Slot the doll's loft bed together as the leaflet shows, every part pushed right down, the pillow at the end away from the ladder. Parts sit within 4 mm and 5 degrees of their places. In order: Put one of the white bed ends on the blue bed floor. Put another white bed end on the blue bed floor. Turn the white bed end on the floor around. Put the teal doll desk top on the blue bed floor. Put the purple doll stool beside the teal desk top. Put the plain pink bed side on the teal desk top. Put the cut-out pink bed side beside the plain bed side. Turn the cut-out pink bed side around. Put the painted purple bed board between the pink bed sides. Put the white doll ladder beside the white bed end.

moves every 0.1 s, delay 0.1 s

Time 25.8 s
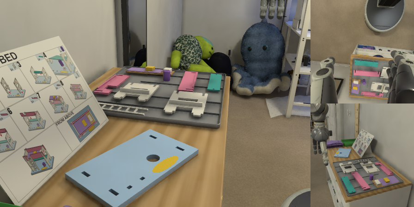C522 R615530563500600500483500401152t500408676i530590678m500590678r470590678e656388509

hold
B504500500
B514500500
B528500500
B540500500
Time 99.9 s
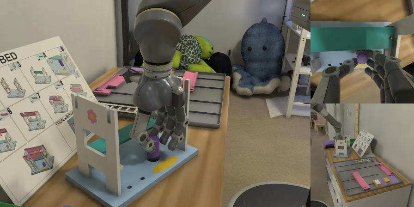C522 R505589406500599514571490570023t500476676i530516678m500523678r470519678e579456407

hold
R500500500
R500502500500501500500
R500504500500502501500
R500504500500503501500
R501503500
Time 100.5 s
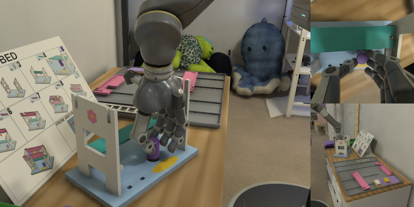C522 R505590405499599514572491568023t500476676i530516678m500523678r470519678e579457406

R501503500
R500503501
R500503501
R500504500
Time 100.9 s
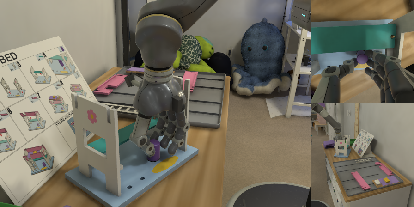C522 R505591406500599514573491568023t500476676i530516678m500523678r470519678e579458406

R500504500
R500504500
R500505500
R500504500
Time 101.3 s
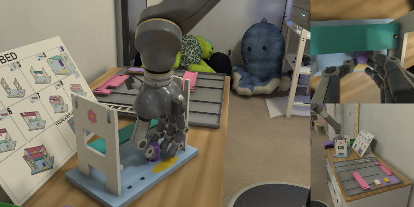C522 R505593405500599514573491568023t500476676i530516678m500523678r470519678e579459406

R500503500
hold
R500501500
R500501500
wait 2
Rt500501500i500495498
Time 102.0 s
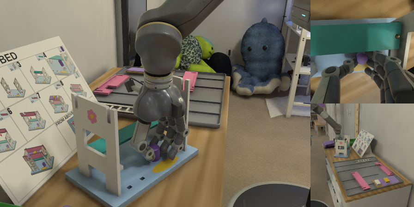C522 R505594405499599514573491568023t500477676i530516678m500523678r470519678e578460406

Rt500499500i500499500
Rt500498500i500501500m500502500r500502500
Rt500497500i500503500m500503500r500503500
Rt500497500i500504500m500505500r500505500
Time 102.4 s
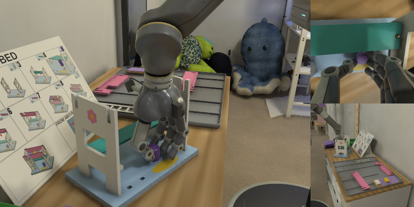C522 R505594405499599514573491568026t500475676i530517679m500523678r470520678e579460406

Rt500497500m500501500
Ri500503500r500503500
Rt500500499i500506500
Rt500501500r500501500
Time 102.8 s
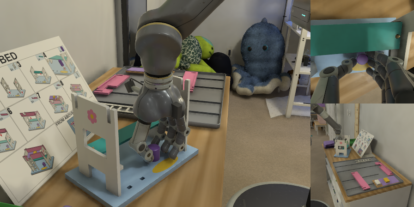C522 R505595405500599514573491568031t500472676i530521679m500526678r470524678e578461406

Ri500503500
R501498499
R501494497
R501489496
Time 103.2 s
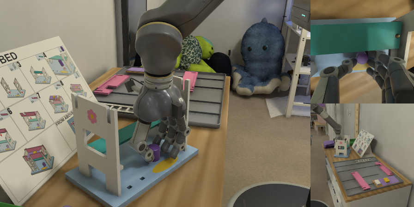C522 R505594405500599514573491568029t500473676i530525679m500525678r470525678e579460406

R501487495
R501488496
R500491497
R500494498
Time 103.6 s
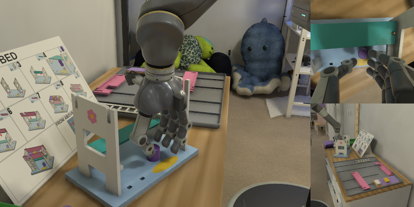C522 R505589403499599514573491568029t500473676i530525679m500525678r470525678e581457405

hold
hold
hold
R500497499t500492500i500508500m500508500r500508500
R501493497t500490500i500510500m500510500r500510500
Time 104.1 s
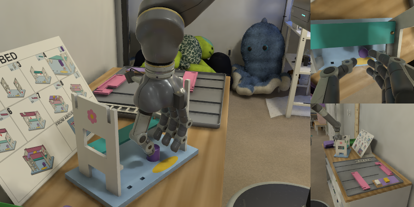C522 R505588403500599514573491568029t500473676i530525679m500525678r470525678e581457405

R501488495
R501484493i500505499r500505500
R501479491
R502476490
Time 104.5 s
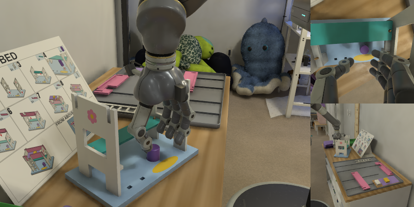C522 R506582400499599514573491568048t500464676i530534678m500535678r470534678e583454405

R502475490
R501475490
R501473492500501500500
R502468496500502500500
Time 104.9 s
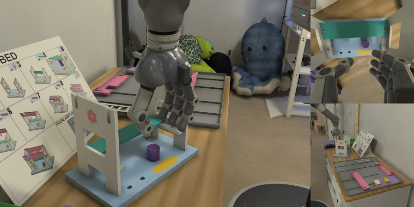C522 R506571395499599514573491568049t500463676i530535678m500535678r470535678e587448405

R503462504500503499500
R504458513499505499500
R505456525499507500500
R507455534499507500500
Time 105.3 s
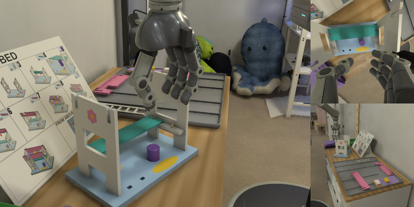C522 R508554399500599512577492563049t500463676i530535678m500535678r470535678e591438408

R509459542499508499500
R510465548499508499500
R510472553500508499500
R511476556500508499500
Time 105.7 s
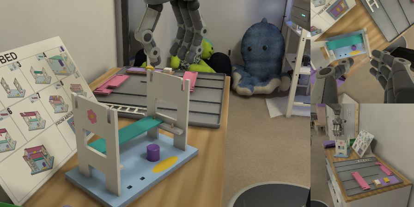C522 R511537418501599510584494554049t500463676i530535678m500535678r470535678e597423418

R512480557499508499500
R512484559499508499500
R512488560500508499500
R512491559500508499500
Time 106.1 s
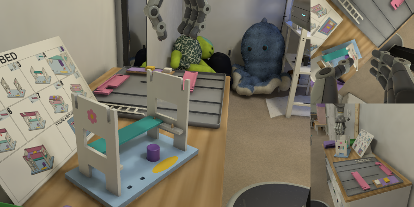C522 R516529443503600508590494543049t500463676i530535678m500535678r470535678e600411430

R512494560500509499500
R512496561500508499500
R512498561500508499500
R512501560500508499500
